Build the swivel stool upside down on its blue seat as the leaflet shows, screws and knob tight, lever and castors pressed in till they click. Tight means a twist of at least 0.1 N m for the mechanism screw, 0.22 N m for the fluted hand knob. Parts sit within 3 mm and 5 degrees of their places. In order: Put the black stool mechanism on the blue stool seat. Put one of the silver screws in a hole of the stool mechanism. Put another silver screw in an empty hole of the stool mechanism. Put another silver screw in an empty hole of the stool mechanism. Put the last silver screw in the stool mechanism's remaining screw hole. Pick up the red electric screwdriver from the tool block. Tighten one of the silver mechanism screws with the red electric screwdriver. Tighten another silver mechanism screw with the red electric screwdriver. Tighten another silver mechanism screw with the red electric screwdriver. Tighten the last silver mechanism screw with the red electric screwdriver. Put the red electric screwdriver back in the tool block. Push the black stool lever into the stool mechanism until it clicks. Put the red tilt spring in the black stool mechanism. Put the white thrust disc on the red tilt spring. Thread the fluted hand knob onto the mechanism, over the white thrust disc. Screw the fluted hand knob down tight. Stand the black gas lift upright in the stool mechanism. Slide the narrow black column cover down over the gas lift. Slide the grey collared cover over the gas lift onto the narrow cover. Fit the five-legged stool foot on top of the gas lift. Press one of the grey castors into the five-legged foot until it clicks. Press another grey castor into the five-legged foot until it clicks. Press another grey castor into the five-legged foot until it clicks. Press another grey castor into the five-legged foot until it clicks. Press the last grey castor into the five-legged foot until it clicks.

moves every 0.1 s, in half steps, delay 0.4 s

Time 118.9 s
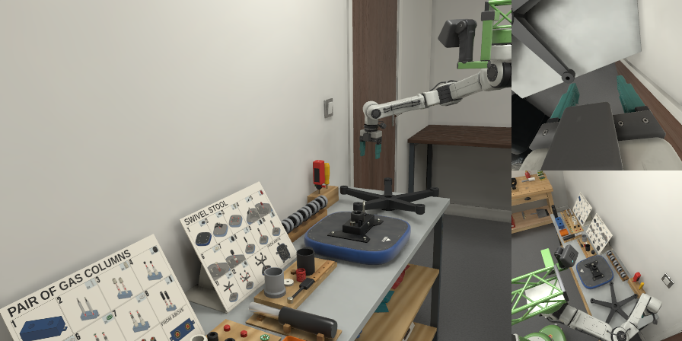C515 R627640805497600507431493572073e708564774

R428480451506540516500e461502486
R427478446504542520500e461500486
R428478444503542521500e460498484
R431478438501540523500e460500484
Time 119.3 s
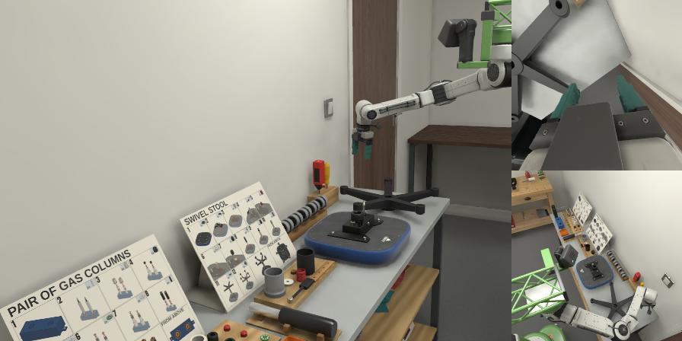C515 R613636797492599515453483587073e700564772

R431476435498540523500e460502481
R435474434497540524500e460500481
R437476433497538524500e462498480
R443476433495536525500e466500482
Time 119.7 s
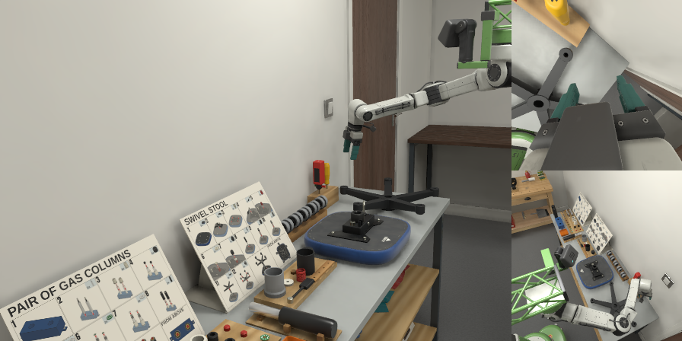C515 R598632786484596521484476596073e692564768

R445476434494532524500e470502481
R451478437493530522500e470502481
R456480440491528521500e473502481
R463480445491526521500e478500484
